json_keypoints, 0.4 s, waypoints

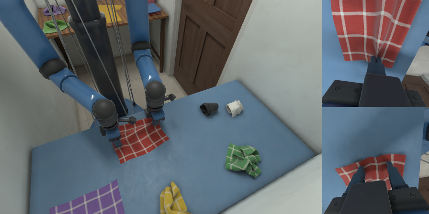R 418 -5 775, 0 0 -100, -100 -2 0, 57. L 402 187 793, -1 0 -100, -100 -7 1, 2. Base. Camera 786 62 1444, -57 22 -79, 33 94 2
{"right": {"points": [417.8, -5.2, 894.9, 456.5, -4.4, 775.0, 379.6, -6.2, 774.9]}, "left": {"points": [403.0, 186.3, 912.7, 391.2, 185.7, 792.8, 413.3, 187.3, 792.7]}, "base": [0.0, 0.0, 0.000]}

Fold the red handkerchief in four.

{"right": {"points": [417.2, -4.3, 897.3, 455.9, -3.4, 777.3, 379.0, -5.4, 777.2]}, "left": {"points": [403.4, 184.7, 933.1, 390.4, 184.0, 813.2, 414.3, 185.7, 813.0]}}
